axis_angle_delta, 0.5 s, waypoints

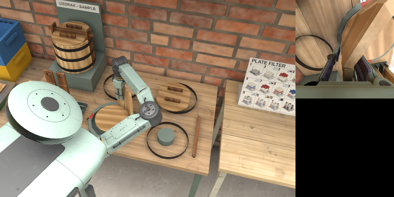R 701 160 149, -1 0 -100, -99 -14 1, 27. Base. Camera -174 -586 1423, 56 36 -75, 57 -82 3

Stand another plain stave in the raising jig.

position: 0.0 0.0 2.2; rotation: 0.87 -0.33 -0.37 0.1; gripper: 3.0
